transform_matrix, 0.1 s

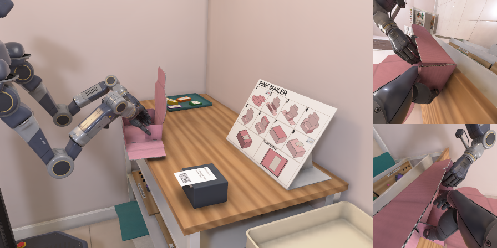R 571 -44 900, 66 -8 -74, 8 100 -4, 67, tips 16 3 124, 21 86 125, 4 83 125, -12 84 122, -28 88 110. L 593 148 877, 65 -6 -76, 10 99 1, 3, tips 13 -47 122, 21 -65 124, 4 -65 124, -13 -65 121, -27 -65 109. Base. Camera 300 -1234 1419, 33 86 -38, 93 -36 0
right matrix: -0.745 0.076 0.663 0.571 0.029 0.996 -0.082 -0.044 -0.667 -0.042 -0.744 0.900; gripper: 0.067; thumb: 0.016 0.003 0.124; index: 0.021 0.086 0.125; middle: 0.004 0.083 0.125; ring: -0.012 0.084 0.122; little: -0.028 0.088 0.110
left matrix: -0.753 0.101 0.651 0.593 0.082 0.995 -0.059 0.148 -0.653 0.008 -0.757 0.877; gripper: 0.003; thumb: 0.013 -0.047 0.122; index: 0.021 -0.065 0.124; middle: 0.004 -0.065 0.124; ring: -0.013 -0.065 0.121; little: -0.027 -0.065 0.109
base: 0.000 0.000 0.000

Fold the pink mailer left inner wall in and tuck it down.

right matrix: -0.746 0.015 0.665 0.582 -0.054 0.995 -0.083 -0.023 -0.663 -0.097 -0.742 0.902; gripper: 0.068; thumb: 0.016 0.002 0.124; index: 0.021 0.086 0.126; middle: 0.004 0.086 0.125; ring: -0.012 0.085 0.122; little: -0.027 0.088 0.110
left matrix: -0.737 0.108 0.667 0.594 0.089 0.994 -0.063 0.147 -0.670 0.013 -0.743 0.864; gripper: 0.000; thumb: 0.020 -0.080 0.100; index: 0.020 -0.048 0.118; middle: 0.005 -0.056 0.121; ring: -0.012 -0.060 0.119; little: -0.027 -0.064 0.108
